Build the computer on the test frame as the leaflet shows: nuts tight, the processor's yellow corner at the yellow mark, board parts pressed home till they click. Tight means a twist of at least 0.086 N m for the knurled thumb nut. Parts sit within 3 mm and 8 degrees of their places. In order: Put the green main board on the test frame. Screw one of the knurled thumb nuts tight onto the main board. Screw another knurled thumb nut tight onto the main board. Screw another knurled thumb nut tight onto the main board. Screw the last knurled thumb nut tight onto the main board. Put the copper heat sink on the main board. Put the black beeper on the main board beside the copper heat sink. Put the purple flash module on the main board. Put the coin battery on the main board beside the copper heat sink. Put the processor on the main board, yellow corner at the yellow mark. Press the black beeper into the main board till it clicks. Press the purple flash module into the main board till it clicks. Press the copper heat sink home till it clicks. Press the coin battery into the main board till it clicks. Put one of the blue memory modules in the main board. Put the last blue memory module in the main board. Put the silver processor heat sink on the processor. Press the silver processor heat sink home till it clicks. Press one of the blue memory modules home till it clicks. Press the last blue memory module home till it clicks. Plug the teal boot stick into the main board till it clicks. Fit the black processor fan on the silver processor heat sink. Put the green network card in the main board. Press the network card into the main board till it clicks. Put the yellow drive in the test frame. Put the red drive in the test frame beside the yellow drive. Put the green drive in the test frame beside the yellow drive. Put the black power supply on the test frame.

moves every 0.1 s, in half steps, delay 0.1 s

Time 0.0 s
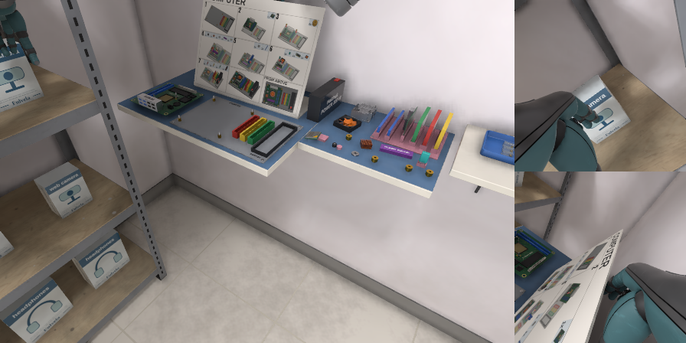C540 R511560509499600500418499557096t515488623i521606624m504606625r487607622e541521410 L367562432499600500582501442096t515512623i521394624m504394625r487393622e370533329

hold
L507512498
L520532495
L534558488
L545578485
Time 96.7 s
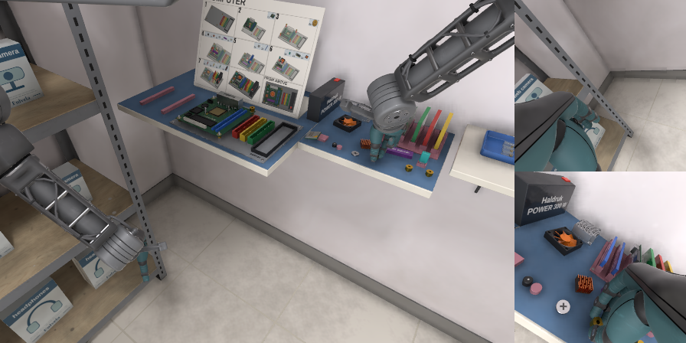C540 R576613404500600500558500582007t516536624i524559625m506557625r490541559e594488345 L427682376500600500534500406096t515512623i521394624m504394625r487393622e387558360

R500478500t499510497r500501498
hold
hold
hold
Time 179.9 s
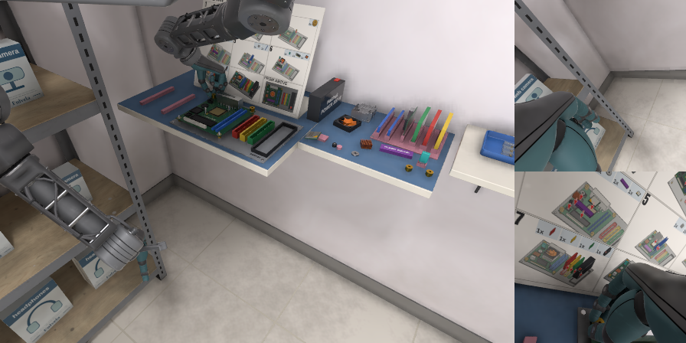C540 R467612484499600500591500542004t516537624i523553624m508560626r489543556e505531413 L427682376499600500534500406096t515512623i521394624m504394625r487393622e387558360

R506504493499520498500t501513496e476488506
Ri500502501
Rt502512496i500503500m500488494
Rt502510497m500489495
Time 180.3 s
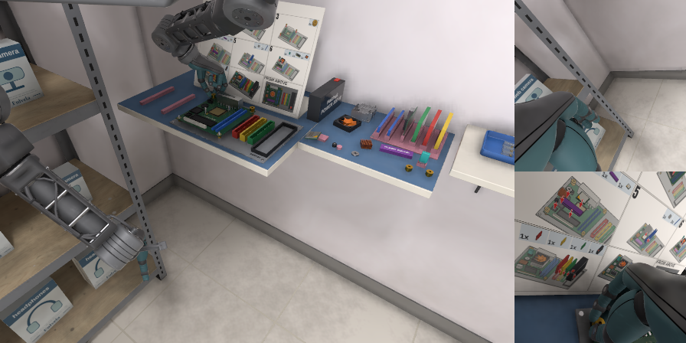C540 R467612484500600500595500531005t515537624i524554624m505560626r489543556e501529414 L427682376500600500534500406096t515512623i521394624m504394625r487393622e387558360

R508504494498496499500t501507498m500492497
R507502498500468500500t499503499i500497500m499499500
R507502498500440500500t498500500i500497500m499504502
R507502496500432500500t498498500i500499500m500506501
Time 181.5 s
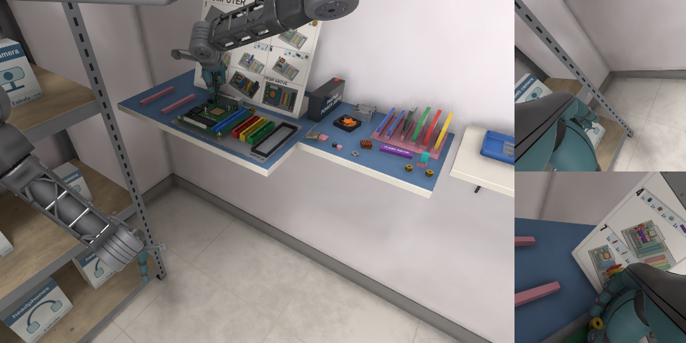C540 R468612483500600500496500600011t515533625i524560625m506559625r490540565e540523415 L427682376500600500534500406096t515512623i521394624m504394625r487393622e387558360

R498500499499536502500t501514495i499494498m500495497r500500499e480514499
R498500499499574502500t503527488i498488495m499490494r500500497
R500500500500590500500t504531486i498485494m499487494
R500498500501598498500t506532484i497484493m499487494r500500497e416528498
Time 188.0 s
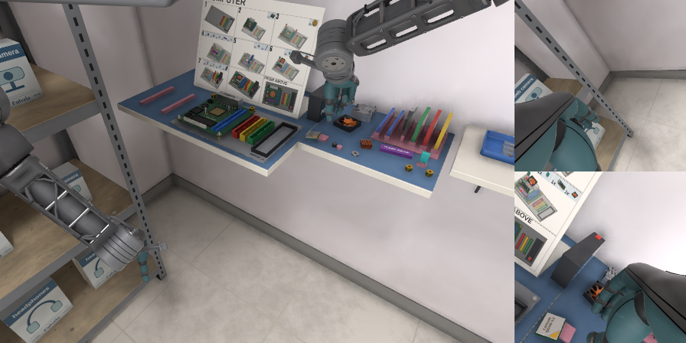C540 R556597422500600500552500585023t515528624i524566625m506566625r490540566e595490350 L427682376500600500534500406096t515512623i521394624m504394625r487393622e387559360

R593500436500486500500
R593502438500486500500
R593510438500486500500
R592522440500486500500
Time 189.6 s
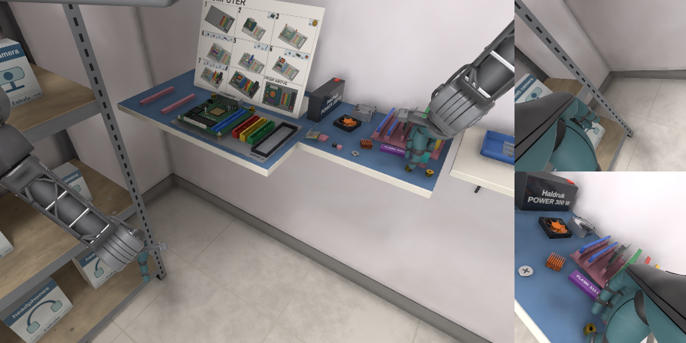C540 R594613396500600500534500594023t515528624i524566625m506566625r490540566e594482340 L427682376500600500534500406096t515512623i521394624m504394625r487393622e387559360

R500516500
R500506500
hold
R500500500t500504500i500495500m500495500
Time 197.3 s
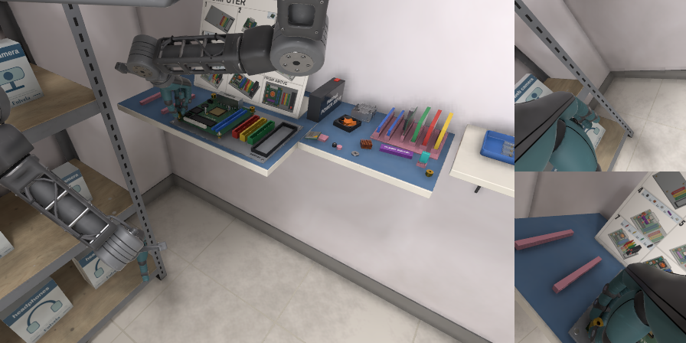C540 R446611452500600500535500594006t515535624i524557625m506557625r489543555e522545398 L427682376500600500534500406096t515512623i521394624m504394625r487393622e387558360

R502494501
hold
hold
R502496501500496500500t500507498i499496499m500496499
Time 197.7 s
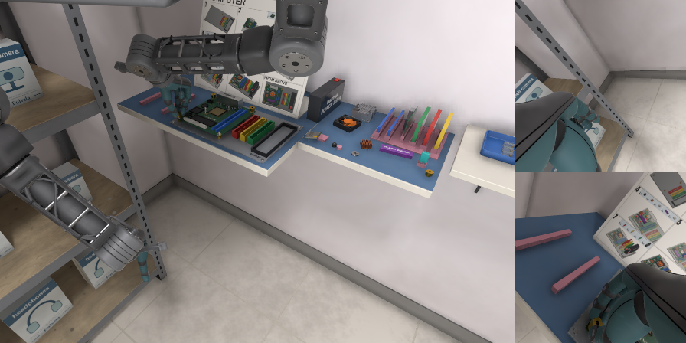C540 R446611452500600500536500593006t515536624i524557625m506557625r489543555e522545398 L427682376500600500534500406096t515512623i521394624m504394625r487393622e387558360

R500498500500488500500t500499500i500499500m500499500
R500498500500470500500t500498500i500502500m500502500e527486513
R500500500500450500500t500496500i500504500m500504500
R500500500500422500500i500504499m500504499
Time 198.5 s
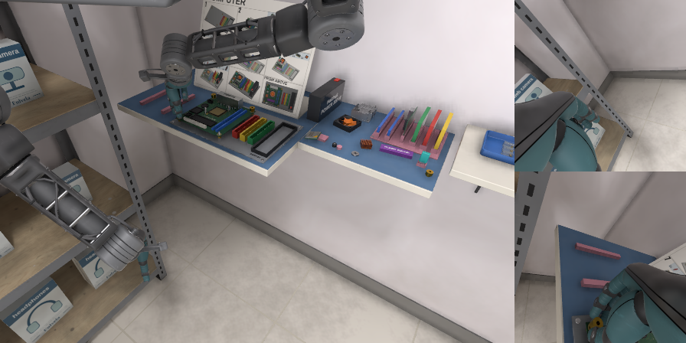C540 R446611451501600500456500590007t515535624i523557625m506557625r490540564e540534405 L427682376500600500534500406096t515512623i521394624m504394625r487393622e387559360

R500498500499538502500t503525489m500489494r500500497e481520487
R498498501499582502500i498486494m500488494r500500497
R499496502500602500500t501518493i498489496m500491496e424550467
R500496500500596500500t500507498i499496499m499497499r500501500
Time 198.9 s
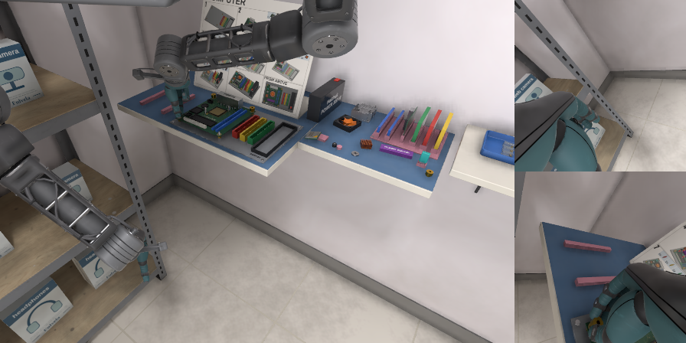C540 R446611451499600499501501600006t516537624i524557625m507557624r490541560e532541401 L427682376500600500534500406096t515512623i521394624m504394625r487393622e387558360

R500496500501572498500t500499500i499501500m499501500
R500498500501518498500t500497500i499503500m499503500r500500502
R500498500501462498500t500497500i500503500e534484513
R502500501502418501500i500502500
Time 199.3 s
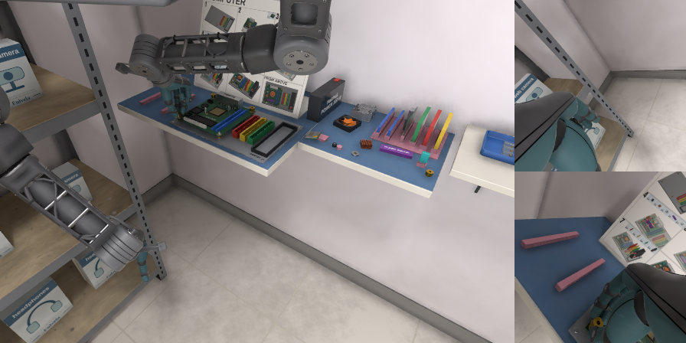C540 R446611451500600500517500599012t515534624i523561625m506560625r490541561e527543399 L427682376500600500534500406096t515512623i521394624m504394625r487393622e387558360

R501500502502398501500t500503500i501500500m501501500r500499505e584450535
R500502500500406500500t501507498i500496499m500497499r500499504
R500500500499430502500t502517494i499491497m500492497r500500501
R500498500499484502500t503526489i498487495m499488494r500500497
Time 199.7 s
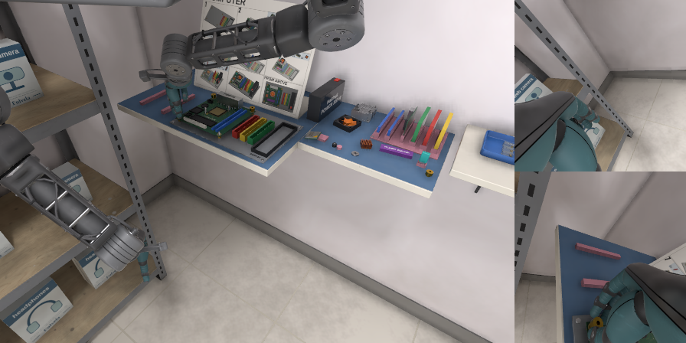C540 R446611451500600500456500590008t516536623i524558625m506559624r490540565e540534405 L427682376500600500534500406096t515512623i521394624m504394625r487393622e387559360

R499498502499538502500e479520486
R498498501500582500500r500500497
R499496504500602500500t501515494i498493497m500493497e423550469
R499496502500596500500t500505498i499498499m500498499r500500501
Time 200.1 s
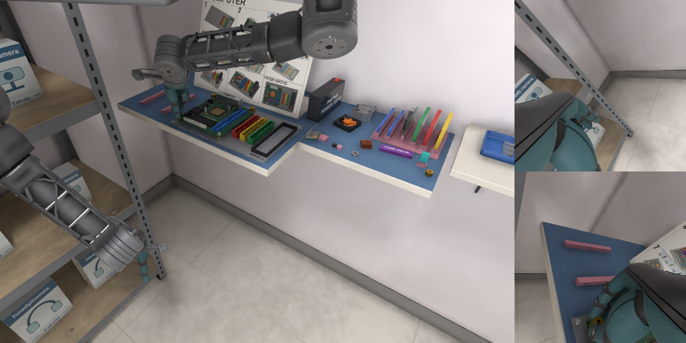C540 R446611451500600500501500600005t516538623i524558624m505558624r490540561e531541400 L427682376500600500534500406096t515512623i521394624m504394625r487393622e387558360

R501496502500570500500t500499500i500501500m500501500
R501498502501516498500t500498500i500503500m500503500
R501498502501462498500i500502500e534484513
R502500501500420500500
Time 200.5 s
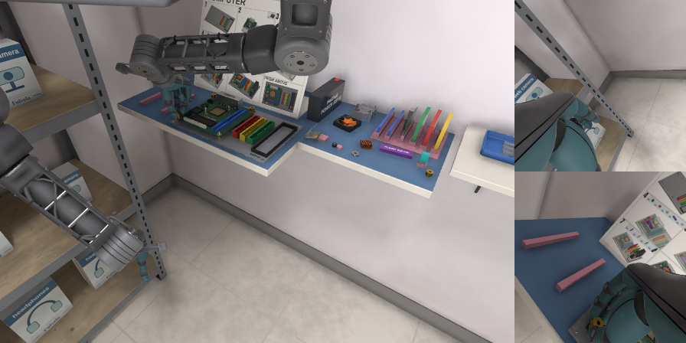C540 R446611451500600500517500599011t516535623i524561624m505561624r490540563e527543399 L427682376500600500534500406096t515512623i521394624m504394625r487393622e387558360

R502500501500398500500t499497501i500498501m501498501r500500503e582448534
R502502501500404500500
R502500501499428502500i500497501m501497501
R499500498499482502500t500505499i499498499m500499499e513490507
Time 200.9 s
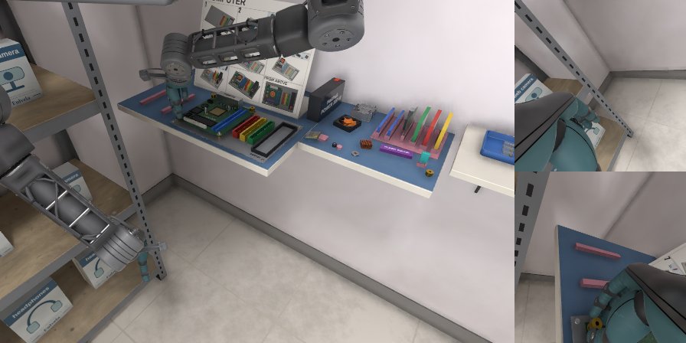C540 R446611452500600500456500590012t515532624i524559626m506559625r490540566e540534405 L427682376500600500534500406096t515512623i521394624m504394625r487393622e387558360

R499500498499538502500t501516495i499493497m499495497r500501498
R497500497499582502500t502525490i498488495m499491495r500500497e446548469
R498498499500602500500t502517494i499492497m500493497r500500498
R500498500501596498500t501503499i499498499m500498499r500499501
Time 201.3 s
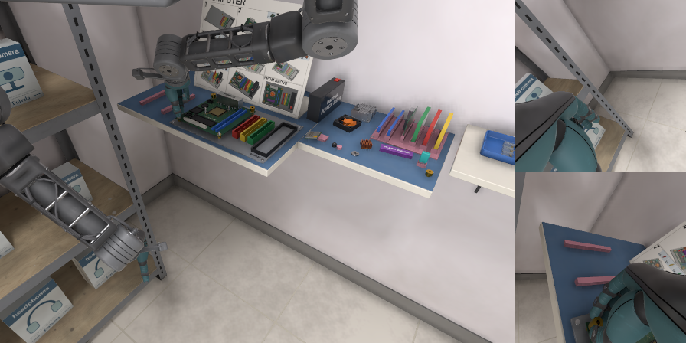C540 R446611451499600500501500600006t515537623i524558625m506558624r490540563e532541400 L427682376500600500534500406096t515512623i521394624m504394625r487393622e387558360

R500498500501572498500t501496501i499503501m500502501r500500502e435526481
R500498500500516500500t501494501i499504501m500504501r500500502
R502498501500462500500
R502500501500420500500t500498500i500502500e572466525
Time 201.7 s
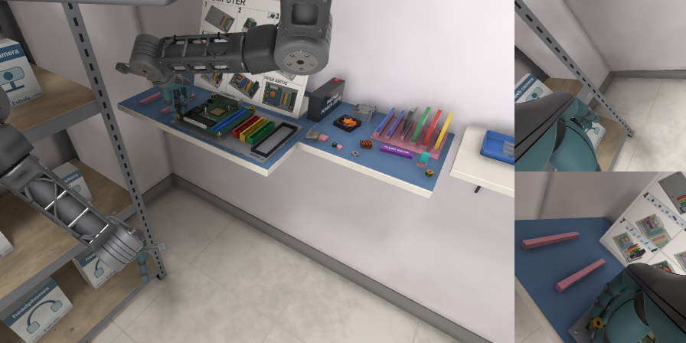C540 R446611451500600499517501599015t515532624i523562626m506561625r490540565e527544398 L427682376500600500534500406096t515512623i521394624m504394625r487393622e387558360

R499500502502398501500t500505500i500495499m500496500
R499500502502404501500t500505500e569446535
R501500498500430500500i500495500m500496500
R500500500499484502500t500504498i500499499m500499499
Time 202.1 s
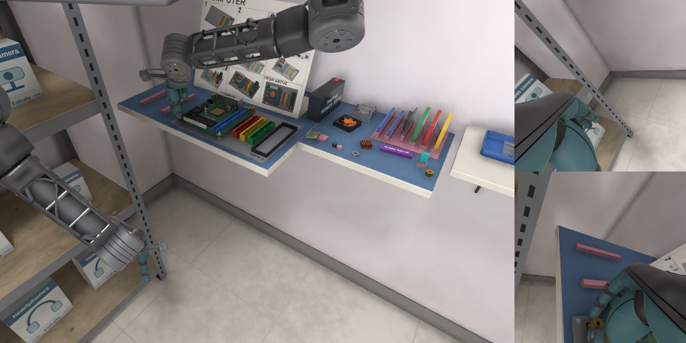C540 R446611452500600500456500590010t516534625i524559625m506559625r490540566e540534405 L427682376500600500534500406096t515512623i521394624m504394625r487393622e387558360

R500500500499538502500t501515495i499494498m500495497r500501498
R498500499500582500500t502523491i498490496m500491495r500500497e448548470
R500498500500602500500t501517494i498492497m500493497r500500498
R500498500500596500500t500504499i499498499m500498499r500499501e420540473
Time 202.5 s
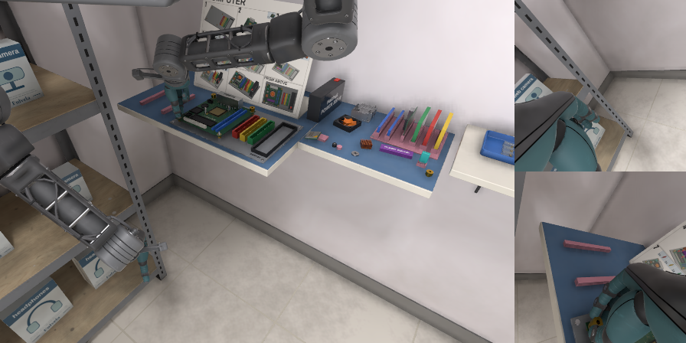C540 R446611451500600500501500600007t516537623i524558625m507558625r490540563e532542400 L427682376500600500534500406096t515512623i521394624m504394625r487393622e387559360

R500498500500572500500t500496500i500502500m500502500r500500502
R502498501501516498500t500494500i500503500m500504500r500500502
R502500501501462498500t500495500i500503500
R501500502500418500500t500498500e571466527
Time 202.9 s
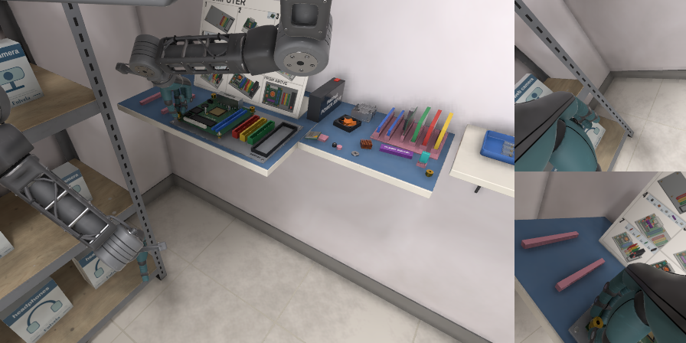C540 R446611451500600500518500598015t515532624i524562625m507562625r490540565e527544398 L427682376500600500534500406096t515512623i521394624m504394625r487393622e387558360

R499500502500398500500t500503501i500496501m500496501r500500501
R500500500500404500500e569446537
R501500498499430502500i500495500m500495500
R498498499499484502500t500504499i499496499m500498499
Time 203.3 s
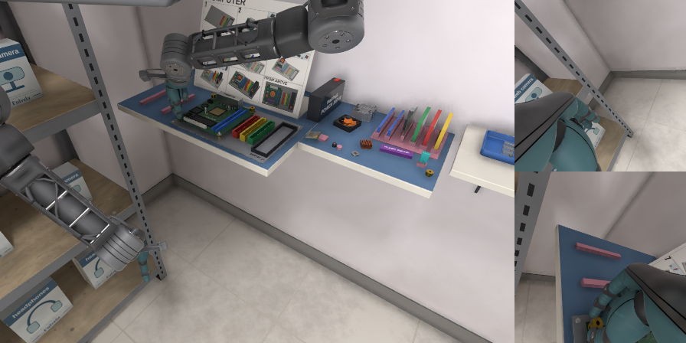C540 R446611452500600500456500590011t516533625i524559626m507559626r490540566e540534405 L427682376500600500534500406096t515512623i521394624m504394625r487393622e387558360

R499500498499538502500t501514495i498491497m499494497r500500498
R499500498500580500500t502524490i497487494m499490494r500500497e448546470
R500498500500602500500t504525489i497486494m499488494
R500498500500596500500t504525490i497484494m499487494r500500497
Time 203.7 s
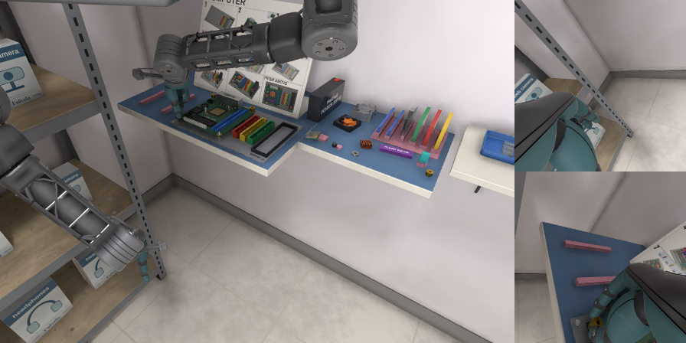C540 R446611451500600500500500600006t515537623i523558625m506557624r490540564e532542400 L427682376500600500534500406096t515512623i521394624m504394625r487393622e387558360

R500496500500576500500r500500497e431528480
R502496501501544498500t502524490
R502498501501518498500t501523490r500500497
Rt500519492i498487495m501492496
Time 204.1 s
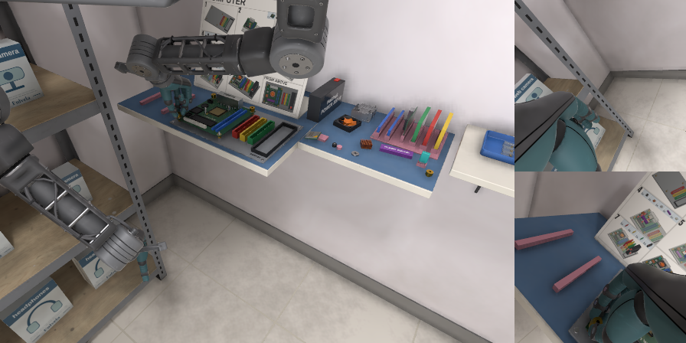C540 R446611451500600500535501594005t516537624i524558626m504556625r490540560e522546397 L427682376500600500534500406096t515512623i521394624m504394625r487393622e387558360

Rt500515494i498489496m501493497r500501497
Rt500511496i498492497m501495498
R502498501500496500500t500504499i499497499m500498499r500500501
R500498500500488500500t500499500i500501500m499501500
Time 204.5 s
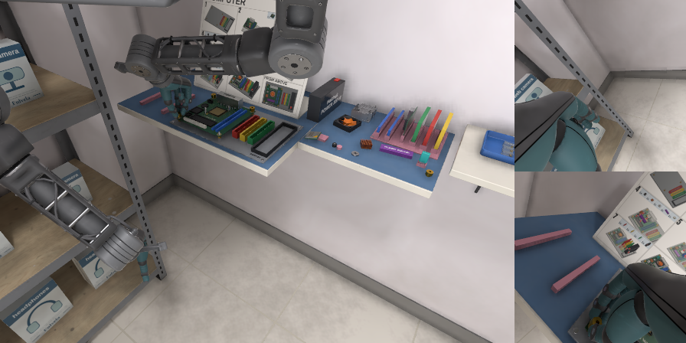C540 R446611451500600500535500594006t517536624i524558626m506556625r490541558e522546397 L427682376500600500534500406096t515512623i521394624m504394625r487393622e387558360

R500498500500470500500t500498500i500503500m499503500
R499500502500450500500t499496500i499505500m499505500
R499500502500422500500t499495500i499506499m500507500r500500503e570466527
R500502500500402500500t498502500i500496499m502498500r500500507
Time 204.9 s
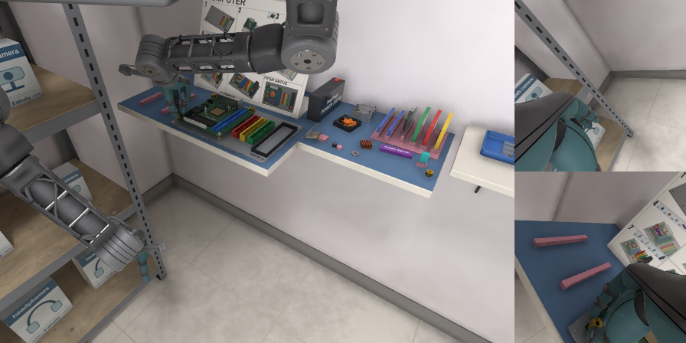C540 R446611452500600500500500600015t516532624i523563626m504561625r490540560e531542400 L427682376500600500534500406096t515512623i521394624m504394625r487393622e387559360

R502500501499406502500t500511497i500491498m502494498r500500505e569446535
R501500498499430502500t499504500i500495500m501496500r500500504
R498498499499484502500t500504499i499499499m500499499r500500501
R498498499499538502500t501514495i498494497m500495497r500500498e479524484
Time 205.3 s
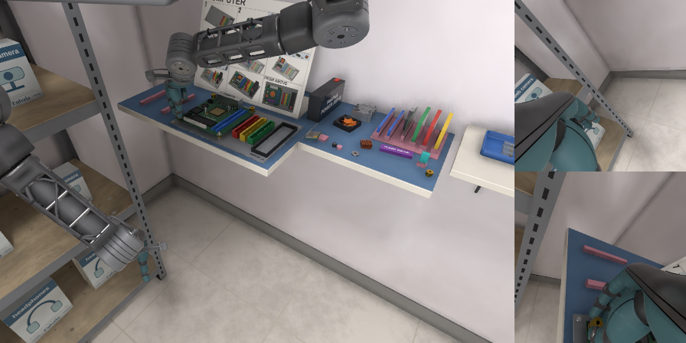C540 R446611452500600500456500590010t516534624i524559625m506558625r490540566e540535404 L427682376500600500534500406096t515512623i521394624m504394625r487393622e387558360

R498500499500582500500t502523491i498490496m499491496r500500497
R500498500500602500500t502516494i499493498m499493497r500500498e422552467
R500498500500596500500t501504499i500498500m500498500r500500501
R499498502500572500500t500497501i500502500m501502500r500500503
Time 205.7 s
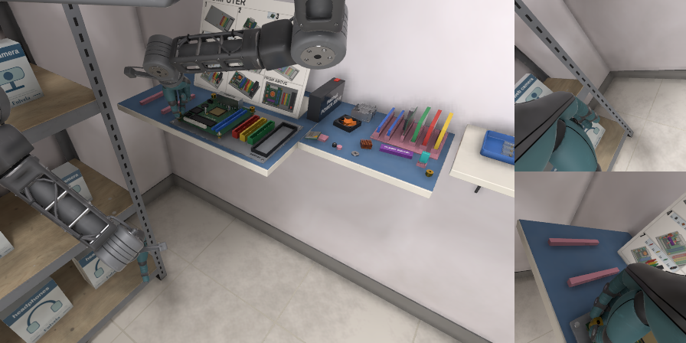C540 R446611451499600500517501599007t515537623i524559625m505558624r490540564e528544398 L427682376500600500534500406096t515512623i521394624m504394625r487393622e387558360

R501498502501518498500t500495501i500504500m501504500r500500502
R502500501501462498500t500496500e534484513
R502500501502418501500
R500502500500398500500t500504500i500496500m500497501e584450535
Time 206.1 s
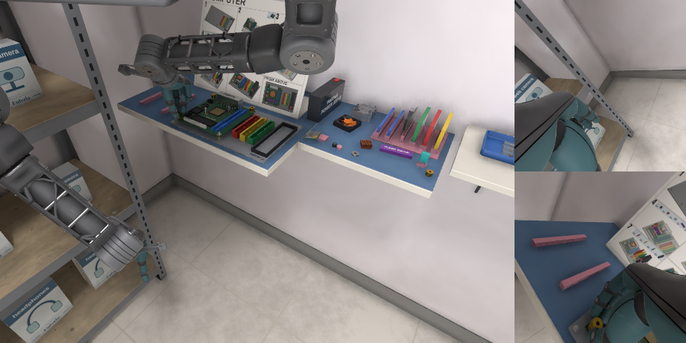C540 R446611452500600500501500600015t515532624i524563625m506562624r490540566e531542399 L427682376500600500534500406096t515512623i521394624m504394625r487393622e387558360

R501502498500404500500
R500498500499428502500m500496500
R498498499499484502500t500504499i500499500m500499499
R498500499499538502500t501514495i499494498m499494497r500500498e479522486
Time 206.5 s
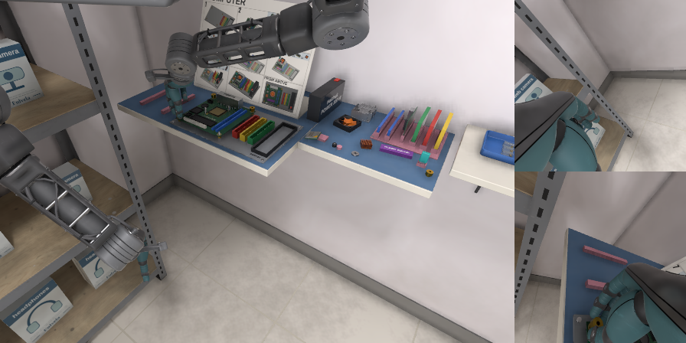C540 R446611452500600500456500590010t515534625i524559625m506559625r490540566e540535404 L427682376500600500534500406096t515512623i521394624m504394625r487393622e387558360

R498500499500580500500t502519492i498492497m499493496r500500497
R499498502500602500500t502514494i499494497m500494497r500500498e422550467
R499498502500596500500t501503499i500499499m500499499r500500501
R499496502501572498500t500497501i500502501m501502501r500500502
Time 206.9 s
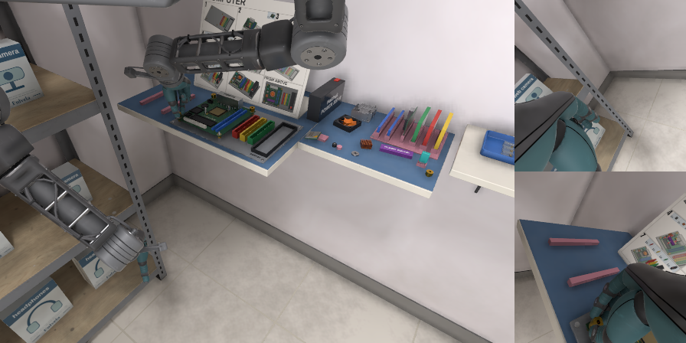C540 R446611451499600499517501599007t515536623i524559625m506559624r490540564e527544398 L427682376500600500534500406096t515512623i521394624m504394625r487393622e387558360

R500496500501518498500t500495501i500504501m500504501r500500502
R499498502502462501500t500495500i500504500m500504500e536484514
R504502501502418501500i500503500
R502502501500398500500t500505500i500495500m500500501e582450534
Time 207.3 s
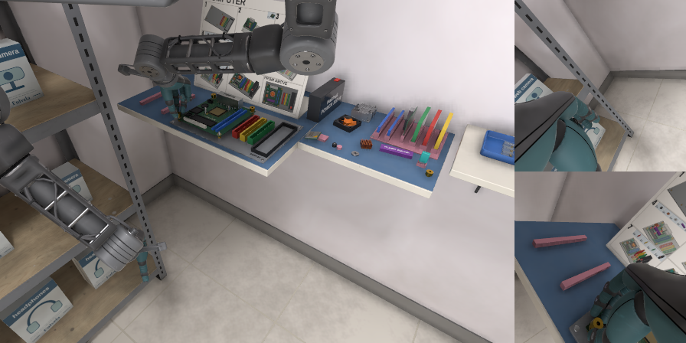C540 R446611452500600500501500600017t515531624i524563625m506563625r490540566e531542399 L427682376500600500534500406096t515512623i521394624m504394625r487393622e387558360

R501502498500404500500t501508498i499496499m500497499
R500498500500430500500t500503501i500496500m500496501
R500500500499484502500t499500500i500499500m500497500
R498500501499538502500t500510497i499494498m500496498r500500499e479522486
